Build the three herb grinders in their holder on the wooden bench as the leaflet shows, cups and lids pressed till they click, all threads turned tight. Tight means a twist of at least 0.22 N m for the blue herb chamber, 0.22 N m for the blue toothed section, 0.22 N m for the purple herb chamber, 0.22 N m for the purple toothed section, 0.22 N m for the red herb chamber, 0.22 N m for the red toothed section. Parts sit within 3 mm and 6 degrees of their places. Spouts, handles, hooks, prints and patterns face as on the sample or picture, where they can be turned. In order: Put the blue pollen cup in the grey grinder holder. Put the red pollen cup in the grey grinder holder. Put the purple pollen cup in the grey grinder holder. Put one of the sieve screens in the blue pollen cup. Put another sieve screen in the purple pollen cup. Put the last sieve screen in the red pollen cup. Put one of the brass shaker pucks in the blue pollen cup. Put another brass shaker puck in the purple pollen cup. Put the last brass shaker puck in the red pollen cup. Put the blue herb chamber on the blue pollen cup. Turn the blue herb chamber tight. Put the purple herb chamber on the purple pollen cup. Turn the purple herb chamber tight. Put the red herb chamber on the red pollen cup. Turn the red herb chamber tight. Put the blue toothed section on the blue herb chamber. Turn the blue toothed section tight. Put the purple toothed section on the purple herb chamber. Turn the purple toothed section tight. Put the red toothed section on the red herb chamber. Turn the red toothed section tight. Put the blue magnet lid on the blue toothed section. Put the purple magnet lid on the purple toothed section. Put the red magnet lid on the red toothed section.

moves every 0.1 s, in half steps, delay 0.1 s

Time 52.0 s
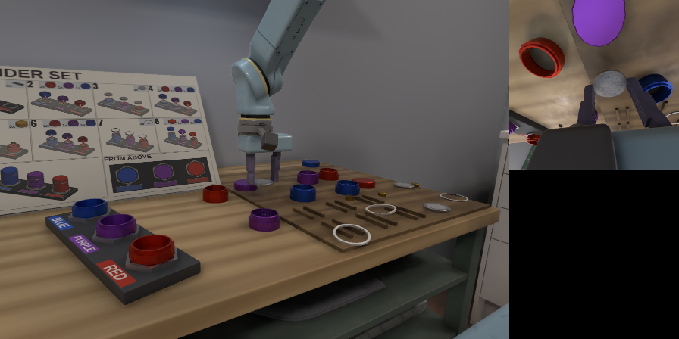C512 R497540413500600500589500546043e538437366

R392490446500530500500
R390494446500530500500
R388494446500530500500
R390494446500530500500
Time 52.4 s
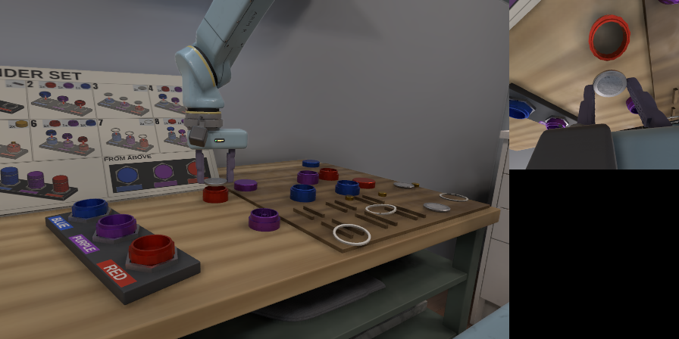C512 R474537401500600500597500525043e525442356

R390496446500530500500
R390494446500530500500
R394494449500530500500
R398494450500528502500
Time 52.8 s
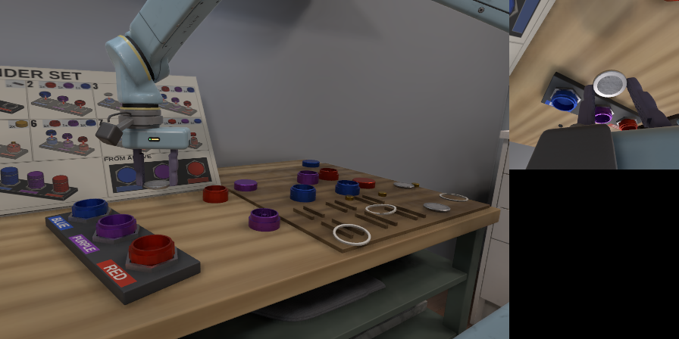C512 R450535389500600500600500503043e513452347

R405496455500526502500
R425496465500522500500
R448498476500516500500
R474498489
